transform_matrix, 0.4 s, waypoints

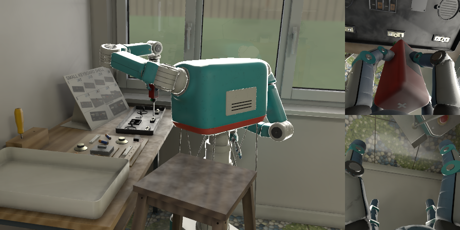R 151 -253 553, -2 2 -100, 99 13 -2, 126, tips 0 -73 123, 72 0 123, 0 72 123, -72 0 123. L 419 92 918, 2 -3 -100, 99 14 2, 34, tips 0 23 122, 25 0 122, 0 -25 122, -23 0 122. Base. Camera -1031 1072 1291, 76 -58 -29, -60 -80 3
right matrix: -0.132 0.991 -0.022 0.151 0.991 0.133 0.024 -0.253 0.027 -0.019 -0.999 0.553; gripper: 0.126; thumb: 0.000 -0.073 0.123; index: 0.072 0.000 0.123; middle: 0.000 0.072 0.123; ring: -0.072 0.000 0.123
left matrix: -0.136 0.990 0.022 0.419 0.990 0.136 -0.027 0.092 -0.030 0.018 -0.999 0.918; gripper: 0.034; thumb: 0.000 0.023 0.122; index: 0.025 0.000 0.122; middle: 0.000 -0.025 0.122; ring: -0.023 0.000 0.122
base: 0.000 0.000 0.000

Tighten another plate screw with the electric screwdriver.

right matrix: -0.132 0.991 -0.024 0.152 0.991 0.133 0.024 -0.253 0.027 -0.021 -0.999 0.553
left matrix: -0.135 0.991 0.015 0.418 0.991 0.135 -0.023 0.093 -0.025 0.012 -1.000 0.908; gripper: 0.020; thumb: 0.000 -0.012 0.095; index: -0.021 0.000 0.083; middle: -0.002 0.022 0.082; ring: 0.021 0.000 0.083
